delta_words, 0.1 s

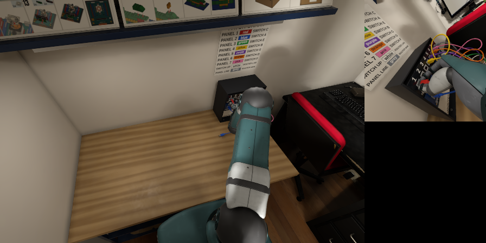R 304 704 788, -36 14 92, 93 11 35, 1, tips 13 35 124, 18 57 126, 6 45 63. Base. Head -15 49. Camera 1725, 0 75 66, 100 0 0

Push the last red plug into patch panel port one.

R left 7 up 1 away 3 ccw 1 close 1t507533484i505464480m500500500 B500500500
